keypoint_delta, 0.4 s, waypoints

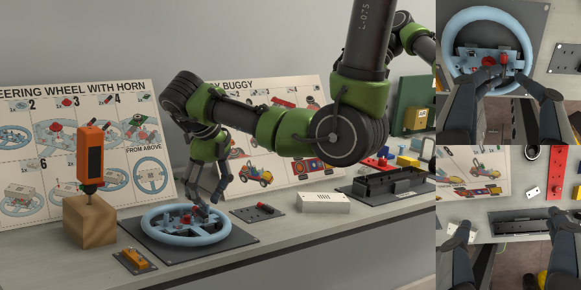R 406 331 1513, -9 99 12, 81 0 59, 126, tips 0 -75 146, 12 74 147, -12 74 147. L 8 457 1142, 0 100 0, 83 0 55, 20, tips 0 19 145, 12 -18 146, -12 -18 146. Base. Camera 524, 2 28 96, 100 -7 0

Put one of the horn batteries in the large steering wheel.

R500500500500500500500500500 L503516509505499503497500498t500501501i500500500m500499500 B500500500
